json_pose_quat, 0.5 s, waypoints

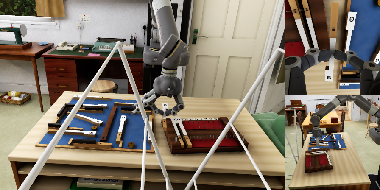R 708 4 98, -1 -3 -100, -2 -100 3, 5, tips 0 -15 158, 30 126 156, 0 12 161, -30 126 155. Base. Camera 1553 -67 570, -91 -3 -42, -4 100 3
{"arm": {"position": [0.708, 0.004, 0.098], "rotation": [0.014, 1.000, -0.010, -0.006], "gripper": 0.005, "thumb": [0.000, -0.015, 0.158], "index": [0.030, 0.126, 0.156], "middle": [0.000, 0.012, 0.161], "ring": [-0.030, 0.126, 0.155]}, "base": [0.000, 0.000, 0.000]}

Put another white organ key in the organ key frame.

{"arm": {"position": [0.727, 0.113, 0.086], "rotation": [0.000, 0.998, 0.059, -0.003], "gripper": 0.000, "thumb": [0.000, -0.010, 0.155], "middle": [0.000, 0.003, 0.156], "ring": [-0.030, 0.125, 0.156]}}
